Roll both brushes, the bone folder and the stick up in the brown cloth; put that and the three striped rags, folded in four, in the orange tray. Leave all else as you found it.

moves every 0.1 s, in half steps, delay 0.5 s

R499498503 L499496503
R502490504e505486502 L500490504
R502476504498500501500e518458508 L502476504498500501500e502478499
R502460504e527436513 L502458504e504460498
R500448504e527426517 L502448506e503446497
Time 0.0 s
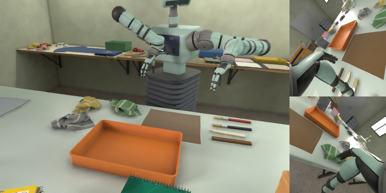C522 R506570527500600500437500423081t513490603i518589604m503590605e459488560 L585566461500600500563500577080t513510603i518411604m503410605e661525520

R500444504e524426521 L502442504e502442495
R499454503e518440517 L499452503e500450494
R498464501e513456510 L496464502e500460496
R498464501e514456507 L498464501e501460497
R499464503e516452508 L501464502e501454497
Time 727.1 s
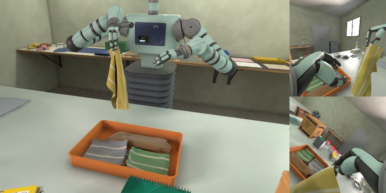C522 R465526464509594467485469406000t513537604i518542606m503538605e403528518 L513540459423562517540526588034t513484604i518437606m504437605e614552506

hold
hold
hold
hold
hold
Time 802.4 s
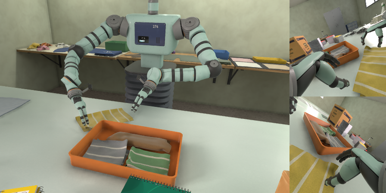C522 R433604441526596490529482406055t513506605i517573606m503576605e397542534 L488595458456589488515520597050t513492605i518430605m503430606e585549484

R501484528504528498500 L474494494502520495500
R501486528504528498500 L476494495503520497500
R503486529503528497500 L474494495503520497500
R505488528503528497500 L474496495500518496500
R505490528503528497500 L476496495500518496500
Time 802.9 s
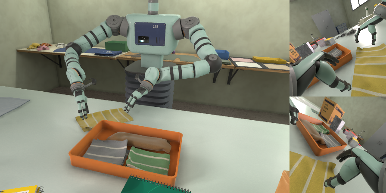C522 R433598446526596487511484402066t513500605i517578606m503579605e392541540 L482594455458591498533517593065t512500605i518422606m503422606e581541477

R507492527502526499500 L479496496502518495500
R508494525502524499500 L480496498501518497500
R510498524503524497500 L480498498501518497500
R510500524503524497500 L478500498500518496500
R513502525502526499500 L478502500500518496500
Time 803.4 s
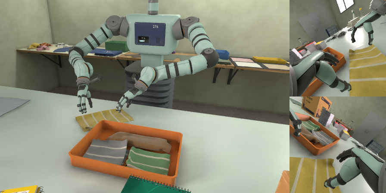C522 R433595453524596484484487402066t513500605i517578606m503579605e393548550 L474593454463593507550514585065t512500605i518422605m503422606e574534472

R515506526502528499500 L478504500502518495500
R517506525502528499500e532532509 L478506500502520495500e449458491
R517508525502528499500 L478506498500520496500e444456495
R517508525504528498500 L478508498500520496500
R518506523503526497500 L479510502500518496500
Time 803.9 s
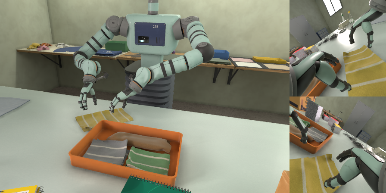C522 R434594460523595480460491409066t513500605i517578606m503579605e397555555 L468594453468594514565511575065t512500605i518422605m503422606e566527469

R518508523501524497500 L481512506502518495500
R517508521502522499500 L484510502500516496500
R514508518502520499500 L486506497499512498500
R513508516502518499500 L488504498499510498500
R512504513500512500500 L493500499499508498500
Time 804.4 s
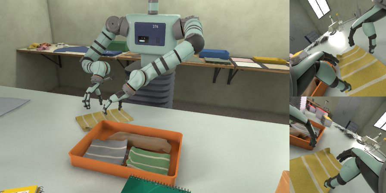C522 R438597467518596477437493423066t513500605i517578606m503579605e406564559 L461597453476595520578507562065t512500605i518422605m503422606e552517467

R509502507500508500500 L496500502499506498500
R506500504
hold
L503498503
hold
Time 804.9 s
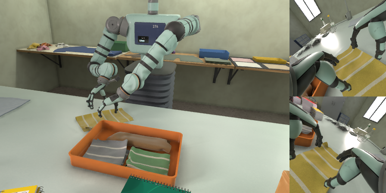C522 R442600472515596475422496437066t513500605i517578606m503579605e417572562 L456600452482595524586504550065t512500605i518422605m503422606e530506473

hold
hold
hold
L504496505
hold
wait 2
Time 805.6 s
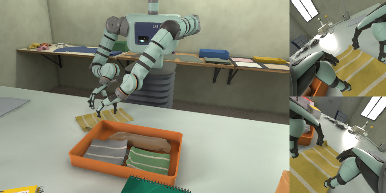C522 R443601473515596474420496440066t513500605i517578606m503579605e420573563 L456601452483596524588503548065t512500605i518422605m503422606e527505475

R503504501500502500500 L503504501e500512500
R503512501 L503512501e501520502
R503518501 L503518501e499526503
R500522500 L501524502e500532504
R500524500e491498495 L501526502e498534505
R500522500e493496494 L502524499e497530508
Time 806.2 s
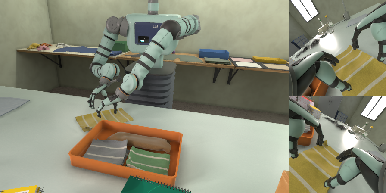C522 R443601473515596474420496440066t513500605i517578606m503579605e419573563 L456601452483596524588503548065t512500605i518422605m503422606e527505475

R501518502e498498496 L502518499e499526507
R503512501e501498497 L503512501e500520504
R503506501e502500495 L502504504e499512503
Re502500495
hold
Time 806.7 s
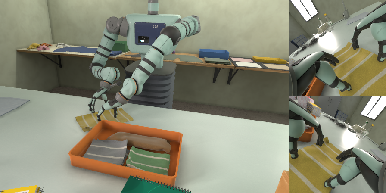C522 R443607472515596474420496441066t513500605i517578606m503579605e419573563 L456607452483596524588503548065t512500605i518422605m503422606e527512475

L503496501
R501496502501500502500
hold
hold
R503498501 L503498503
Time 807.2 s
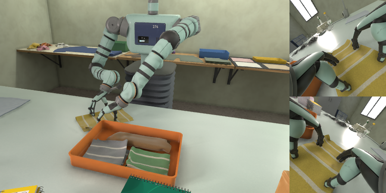C522 R443610472514596474420496441066t513500605i517578606m503579605e419573563 L456610452483596524588503548065t512500605i518422605m503422606e527516476

R503500501 L503500503
hold
L501498502i500501500
R503498501 L501498502t500492500i500506500m500503499
Lt501483500i500511500m500506499
L502498504t501481499i500512500m500507499
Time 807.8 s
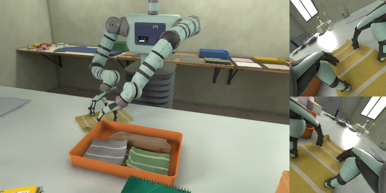C522 R443610472514596475420496441066t513500605i517578606m503579605e419573563 L456610452483596524588503548065t512500605i518422605m503422606e527516476

Lt501489499m500507500
R502498499 L503498503t500494499i500507499m500508500
Li500505499m500509500
R501498502 Lt499500500
R501498502 Lm500505500
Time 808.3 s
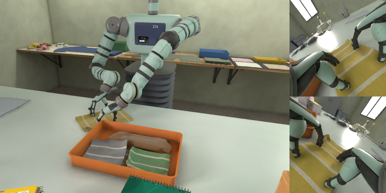C522 R443611472514596475420496441066t513500605i517578606m503579605e419573563 L456611452483596524588503548054t513493605i518428606m503424605e527517476

Li500501500
Lm500502500
hold
Lt500501500
hold
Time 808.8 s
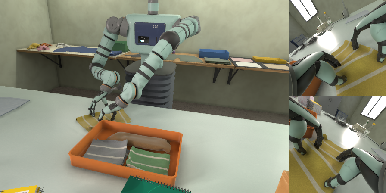C522 R443611472514596475420496441066t513500605i517578606m503579605e419573562 L456611452483596524588504548032t513481604i518438605m503435605e527517476

Rt500501500i500501500 Lt500502500i500499501m500500501
Rt500515501i500491501m500495500 Lt500507500i500493501m500494501
Rt501530498i500481500m500490500 Lt500512501i500487501m500488501
Rt503539492i500474497m500486498 Lt500513500i500487500m500487500
Rt502530491i500479496m500486498 Lm500488500
Ri500484495m500483497 L501500502m500491500
Rt499500501i500495499m500489500
Rt499492504i500501501
Rt499491504i500503501m500499501 Lt500498500i500502500m499501500
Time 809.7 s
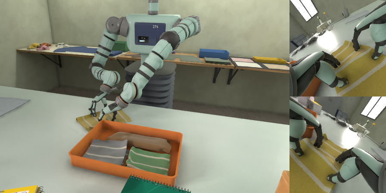C522 R443611472514596475420496441037t513519605i517565606m503572605e419573562 L456611452483596524588504548047t513490605i518430606m504432605e527517476

Rt499488504i500507502m500504501 Lt500491500i500504500m500502500
Rt499480503i500515502m500512501 Lt501477498i500513500m500508500
Rt499476502i500520501m500517501 Lt502464492i499522497m500514499
Rt500480501i500516501m500514501 Lt502470492i499520497m500515499
Ri500509500 Lt501485496m500513499
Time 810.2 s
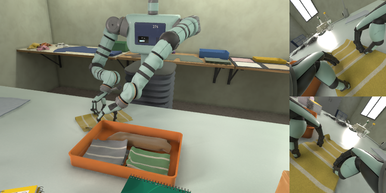C522 R443611472514596475420496441004t514535601i518550603m503554604e419573562 L455611452483596524588504548060t513497604i518425605m504422605e527517476

Rt500495500 Lt499501502i500503500
Lt499506504i501500501
Lt499507503m500502501
Lt499505502i500499501
Rt500503500i500497500m500497500 Lt500504501
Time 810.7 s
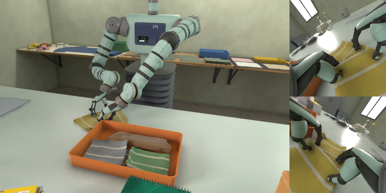C522 R443611472514596475420496441049t513509605i518571605m503571605e419573562 L455611452483596524588504548009t515463598i517447603m504436604e527517476

Rt501515499i500491500m500495499 Lt500507502i500496501m499498501
Rt502529495i500482498m500490498 Lt500515502i500489501m499493501
Rt503534490i499478495m500487497 Lt499519502i500485501m500489501
Rt501522493i500484496m500489498 Li500488500m500489501
Rt498478504i500514502m500507502 Lt500510500m500490501
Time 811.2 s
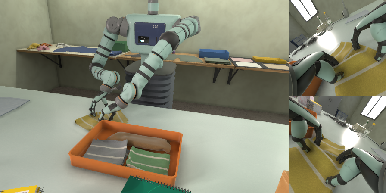C522 R443611472514596475420496441054t513506604i518573605m503572606e419573562 L455611452483596524588504548012t513469602i518447604m504441604e527517476

Lt500507499
Lm500495500
Rm500504500
L503496501
Lm499498501
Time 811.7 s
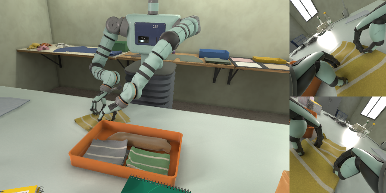C522 R443611472514596475420496441002t515539598i517550602m503558603e419573562 L456611452483596524588504548043t513488605i517432606m504433605e527517476

Lt500499500m499500501
hold
Lt500498501m500501501
Rt500502500i500499500m500499500 Lt500497500i500501500
Rt501510499i500494500m500497500 Lt500496500i500503500m500505500
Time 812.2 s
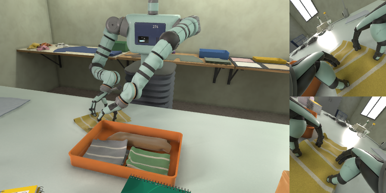C522 R443611472514596475420496441047t512509605i517569605m503569605e419573562 L456611452483596524588504548051t513493604i517431605m504427605e527517476

Rt502524496i500485498m500492499
Rt503536489i500476495m500487497 Li500501500m500501499
Rt502527491m500487497 Lt500489499i500507499m500504499
Rt499484503i500509502m500502501 Lt500497500i500503500m500504500
Lm500505500
Lt500496500i500503500m500502500
Lt501482496i500512498m500505499
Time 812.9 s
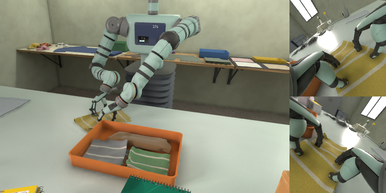C522 R443611472514596475420496441025t513524603i517559604m503564605e419573562 L455611452483596524588504548044t513489604i517433605m503431606e527517476

Lt502472491i500519495m500508498
Rt500499500 Lt501481495i500513497
Lt500496500i500504500m500504500
Lt499504503i500500501
Lt499505502i500500501m500501501
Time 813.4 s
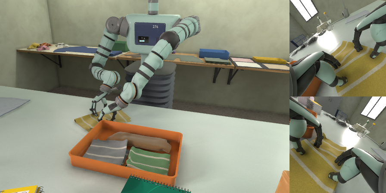C522 R443611472514596475420496441034t513517604i517563606m503563605e419573562 L455611452483596524588504548033t513482604i517438605m503435605e527517476

Lt500504502i500499501
Lt500504502
Lt500504502i500499501
Lm500500501
hold
Lm500501501
R503498501
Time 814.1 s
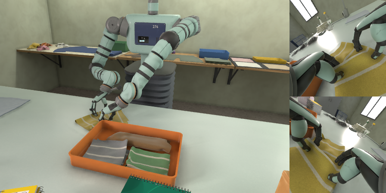C522 R443611472514596475420496441036t513515604i517563606m503564605e419573562 L455611452483596524588503548010t513469603i518449604m504443604e527517476

R503500501
hold
hold
R502500499
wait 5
R503502501m501500501
hold
R501500502
Rm500501501
Rt500500501
Rm499501501
hold
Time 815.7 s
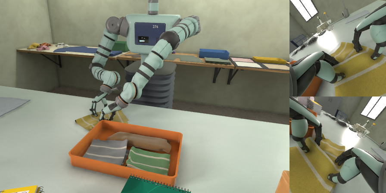C522 R443611472514596475420496441036t513515604i517563606m504563605e419573562 L456611452483596524588504548013t513472604i518448605m504444605e527517476

hold
R502498499m499502501
R500494500
R500490500
R500488500499500498500t500500499m500501500
R500488500m500499499
R500490500t500499500i500501500m501500499
R497494499t500495500i500505500m500504499
R497496499
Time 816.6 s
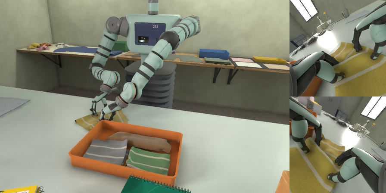C522 R443611472514596475420496441036t513515605i517563606m503564606e419573562 L456611452483596524588504548013t513472604i518448605m504444605e527517476

R497498497
R497498497t500498500
hold
R501500502
R501504502
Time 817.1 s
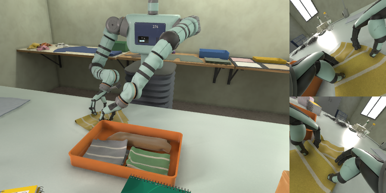C522 R442609471515596475420496441039t513514605i517565606m503565605e419573562 L455611452483596524588504548013t513472604i518448605m504444605e527517476

R503508501
R503508501
R503504501
hold
R501500502
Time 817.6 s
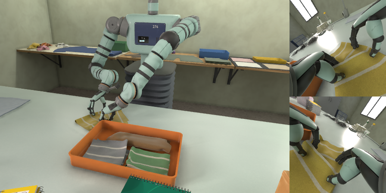C522 R441610471515596475420496441046t513510605i518568606m503568605e418572562 L455611452483596524588504548013t513472604i518448605m504444605e527517476

Rm501500501
hold
Rm500501501
R503502501
hold
hold
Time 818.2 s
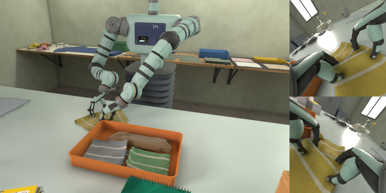C522 R441611471514596474420496441046t513510605i518568606m504568605e418572562 L456611452483596524588504548013t513472604i518448605m504444605e527517476

R502502499
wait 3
Rt499500500m500502501
hold
hold
Rm499502501
hold
hold
Rt500501500i500499500m500500501 Lt500501500
Rt501515498i500490499m500495499 Li500499500m500501500
Rt502529493i500481496m500490498 Lt500502500m500502500
Rt503537487i500476493m500485496
Rt502523492i500484495m500488498 Li500499500m500502500
Rt500504500i500496500m500493500
Rt500499502i499498501
Rt499494503i499501501m500501502
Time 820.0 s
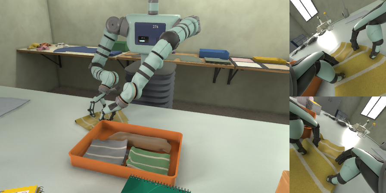C522 R441611471514596474420496441042t513513604i517566605m503567605e418572562 L456611452483596524588504548014t513473604i518448605m504444605e527517476

Rt499486504i500508502m500506502
Rt499482504i501512502m500509502
Rt499485502i501511501m500509502
Rm500509502
Rt499493500i500502500m500507502 Lm499501501
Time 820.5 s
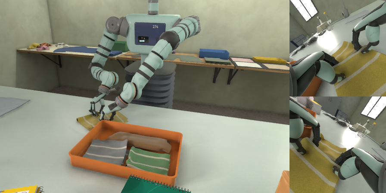C522 R441612471514596474420496441003t514536600i518550603m503554603e418572562 L455611452483596524588503548015t513474604i518447605m504447605e527517476

Rm500507502
Rt500500501i500498501m500501502
Rt501508500i500497500m500500501
Rt502522495i499488497m500495499 Lm500499500
Rt503534487i499479493m500489497
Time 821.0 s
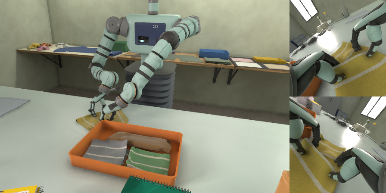C522 R441612471514596474420496441030t513519604i518562605m504560604e418572562 L456611452483596524588504548015t513474604i518447605m504447605e527517476

Rt503531486i499480493m500487497
Ri500486495m500489498
Rt502517491 Lm501498500
Rt502518491i499484494m500493498 Lm501498501
Rt502519490i498483493m500493498 Lt500498500i500502500m500501500
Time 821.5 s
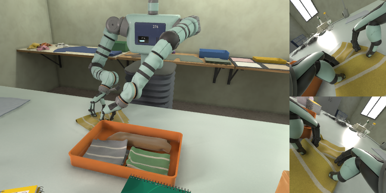C522 R441612471514596474420496441023t513524604i518558605m504561604e418572562 L455611452483596524588504548014t513474604i518447605m503448605e527517476

Rt503521488i499481492m500492497 Lt500494499i500504499
Rt504521488m500491497 Lt502480493i499513496m500507498
Rt504519490i503482493m500492497 Lt504469485i499520491m500511495
Rt504520489i502481492 Lt504471484i499519491m501511495
Rt504522487i500479490m500491496 Lm501510495
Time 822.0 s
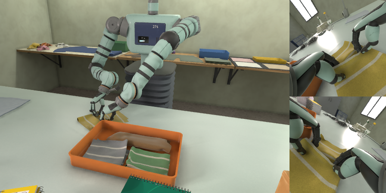C522 R441612471514596474420496441000t515539600i518550603m504551603e418572562 L456611452483596524588503548014t513474604i518447605m504448605e527517476

Rt504523487 Li499520490m501509496
Lt504472484m500509496
Ri499478490m501491496 Li498521490
Rt504523486m501490496 Lt504471483m500510495
Li498522489
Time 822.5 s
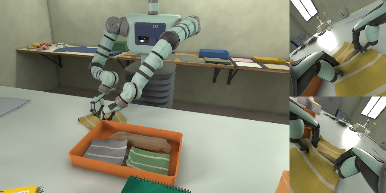C522 R441612471515596474420496441000t513539600i516550604m504549604e418572562 L455611452483596524588503548001t513466602i518452604m503453603e527517476

Ri498478489m500489495
hold
Li497522489
Rt504524485
Rt504523486
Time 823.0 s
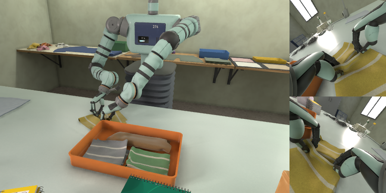C522 R441612471515596474420496440000t513540601i518550605m504549604e418572562 L455611452483596524588504548000t514465602i518452605m504454604e527517476

Rt502515492i498485493m500493497 Lm499510495
R501498502502500499500t500498501i498497499m500501500 L503496501
R501496502t499485503i499505500m500506501
R501494502t499483504i499507501m500507501 L503496501
R503490501t500483503i500507501m500507501 L503494501e507504497
R503488501t500493501i500503500 L502492504
R503486501m500501500 L502492504
R501484502t500499500i500502500m500501500 L503492501
R503482503501500502500t500494500i500507500m500506500 L503486501503500503500
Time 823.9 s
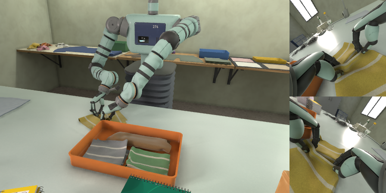C522 R441611471515596475420497440002t513536602i518550605m503550604e418572562 L456611452483596524588503548000t514465603i519452605m506454604e527517476

R504480505502500504500t500489500i500512500m500511500 L503482503506500504500t504470482
R506476504504500505500t500490500m500510500 L503476503508502503500e508492494
R508474503504500505500 L503472501509502505500i498522488e510492492
R509474505504500505500 L504474500509500507500m498510495
R507476506 L503476501511500506500
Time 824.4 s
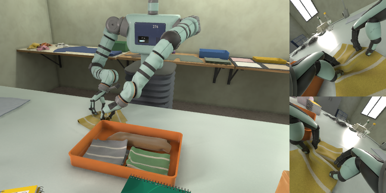C522 R441609471515596475420497440022t513522604i517556605m503557605e419573562 L455610452483596524588503548000t514465603i519452605m506454604e528516476

R506480504502500504500 L502478499509500505500i499523488
R505486502502500504500 L503482501505500502500m502510495
L503488503503500501500e505502496
R501496502
L503498501
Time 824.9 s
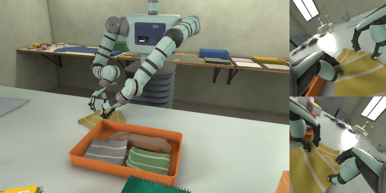C522 R442603472511597478420496440044t513511605i518568605m503568605e422574561 L456604452479593531588504548000t513465603i518452605m505454604e531514473

hold
hold
hold
R503502501t500499500i500501500
R503508501
